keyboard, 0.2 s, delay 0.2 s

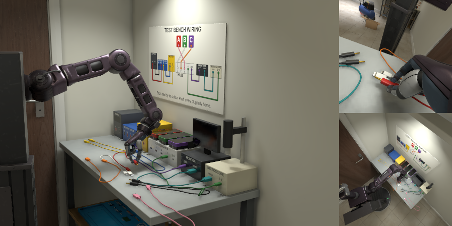R -138 476 1482, 10 95 -29, -95 0 -30, 1, tips 13 29 105, 13 48 106, 5 38 53, -8 35 48, -18 35 43. Base. Camera 523, 0 19 98, 100 0 0

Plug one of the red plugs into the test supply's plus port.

> a2 r21 w5 x1 thumb 1 3 -2 index 0 -3 -1
